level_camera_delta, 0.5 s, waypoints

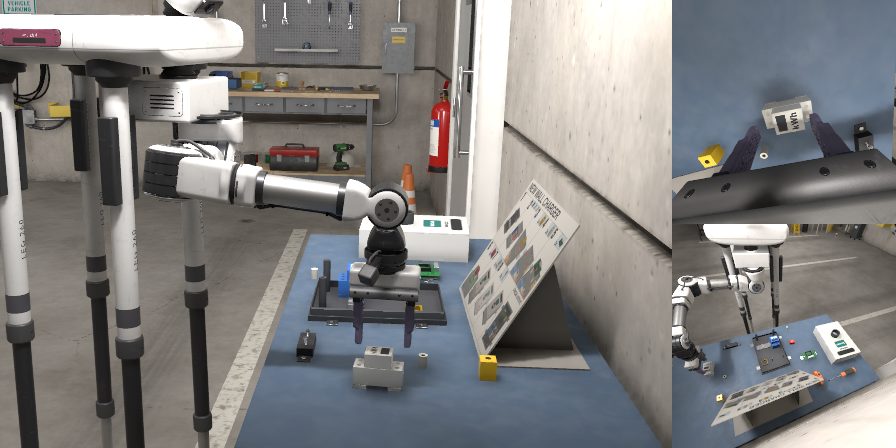R 85 495 1210, 0 100 0, -99 0 15, 69. Base. Camera 584, 0 24 97, 100 -1 0

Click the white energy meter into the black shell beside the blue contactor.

R494514503499501499494 B500500500
